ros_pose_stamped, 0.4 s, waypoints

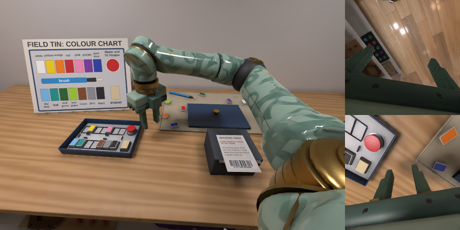R 524 -273 62, 1 0 -100, -3 -100 0, 37. L 338 308 105, -2 0 -100, 0 100 0, 110. Base. Head -46 37. Camera 221 -63 369, 55 -57 -61, -72 -69 0
right_pose: {position: {x: 0.5236, y: -0.2729, z: 0.0624}, orientation: {x: -1.000, y: 0.014, z: -0.003, w: 0.002}}
right_gripper: {position: 0.0367}
left_pose: {position: {x: 0.3377, y: 0.3079, z: 0.1053}, orientation: {x: 0.001, y: -1.000, z: 0.001, w: 0.012}}
left_gripper: {position: 0.1100}
base: {forward: 0.0000, left: 0.0000, turn_left: 0.000}
head: {pan: -0.807, tilt: 0.654}

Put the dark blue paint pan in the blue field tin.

right_pose: {position: {x: 0.4924, y: -0.3556, z: 0.0493}, orientation: {x: -0.967, y: 0.256, z: -0.004, w: -0.002}}
base: {forward: 0.0000, left: -0.0001, turn_left: 0.000}
